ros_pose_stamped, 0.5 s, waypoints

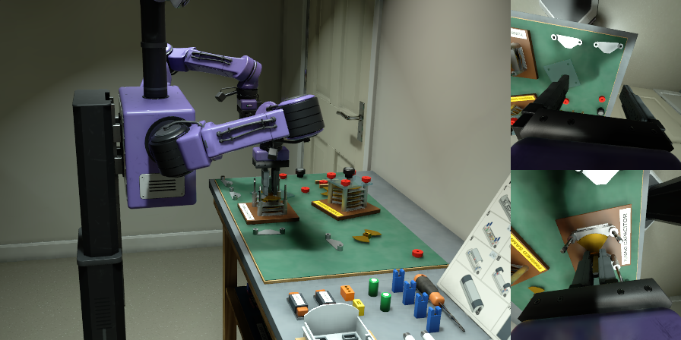R 363 10 85, 0 0 -100, -100 2 0, 15. L 355 278 176, 0 0 -100, 6 100 0, 94. Base. Camera -82 -1603 673, 23 93 -30, 97 -24 2
right_pose: {position: {x: 0.3632, y: 0.0096, z: 0.0851}, orientation: {x: 0.699, y: -0.715, z: 0.000, w: 0.002}}
right_gripper: {position: 0.0152}
left_pose: {position: {x: 0.3554, y: 0.2777, z: 0.1759}, orientation: {x: -0.028, y: -1.000, z: 0.002, w: 0.001}}
left_gripper: {position: 0.0940}
base: {forward: 0.0000, left: 0.0000, turn_left: 0.000}

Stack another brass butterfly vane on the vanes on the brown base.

right_pose: {position: {x: 0.3623, y: 0.0094, z: 0.0751}, orientation: {x: 0.702, y: -0.712, z: -0.001, w: 0.002}}
right_gripper: {position: 0.0302}
left_pose: {position: {x: 0.3555, y: 0.2777, z: 0.1762}, orientation: {x: -0.028, y: -1.000, z: 0.002, w: 0.001}}
